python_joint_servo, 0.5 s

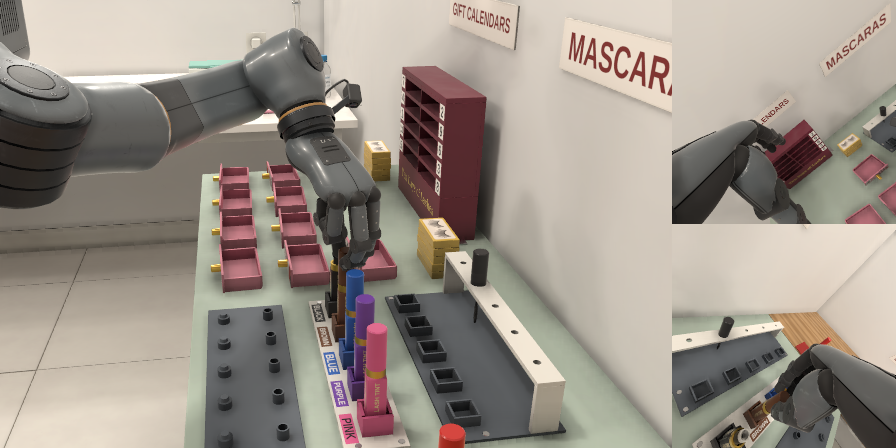R joints 43 52 -61 113 33 -109 125, 541 -221 113, -1 0 -100, 43 -90 0, 13, tips 16 31 124, 25 60 125, 6 60 125, -14 43 56. L joints 66 61 -41 127 62 -99 70, 543 113 390, 0 0 -100, -100 0 0, 96, tips 17 13 122, 29 -106 123, 6 -107 125, -18 -107 121. Torso joints 715. Base. Camera 442 -925 448, 11 91 -39, 99 -12 0
right.servo_j([0.746, 0.906, -1.062, 1.975, 0.570, -1.909, 2.189])
right.gripper.move(0.013)
right.move_thumb(0.016, 0.031, 0.124)
right.move_index(0.025, 0.060, 0.125)
right.move_middle(0.006, 0.060, 0.125)
right.move_ring(-0.014, 0.043, 0.056)
left.servo_j([1.155, 1.064, -0.710, 2.209, 1.089, -1.720, 1.217])
left.gripper.move(0.096)
left.move_thumb(0.017, 0.013, 0.122)
left.move_index(0.029, -0.106, 0.123)
left.move_middle(0.006, -0.107, 0.125)
left.move_ring(-0.018, -0.107, 0.121)
torso.move(0.715)
base.move(0.000, 0.000, 0.000)

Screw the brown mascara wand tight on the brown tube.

right.servo_j([0.701, 1.136, -1.119, 2.131, 0.470, -1.482, 1.779])
right.gripper.move(0.022)
right.move_thumb(0.016, 0.028, 0.124)
right.move_index(0.025, 0.065, 0.125)
right.move_middle(0.006, 0.065, 0.125)
right.move_ring(-0.014, 0.042, 0.059)
left.servo_j([1.153, 1.064, -0.712, 2.211, 1.086, -1.719, 1.219])
torso.move(0.717)
